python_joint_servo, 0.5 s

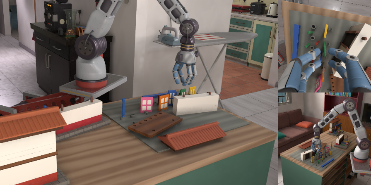R joints -6 22 114 -1 44 26, 767 47 123, 0 -1 -100, 94 -34 0, 19, tips 18 -18 147, 18 17 147, -18 18 147, -18 -17 147. Torso joints 398. Base. Camera 1217 -1428 603, -39 86 -34, 90 43 5
arm.servo_j([-0.102, 0.377, 1.996, -0.013, 0.774, 0.453])
arm.gripper.move(0.019)
arm.move_thumb(0.018, -0.018, 0.147)
arm.move_index(0.018, 0.017, 0.147)
arm.move_middle(-0.018, 0.018, 0.147)
arm.move_ring(-0.018, -0.017, 0.147)
torso.move(0.398)
base.move(0.000, 0.000, 0.000)

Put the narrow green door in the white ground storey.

arm.servo_j([-0.104, 0.397, 2.001, 0.001, 0.742, 0.444])
arm.gripper.move(0.020)
arm.move_index(0.018, 0.018, 0.147)
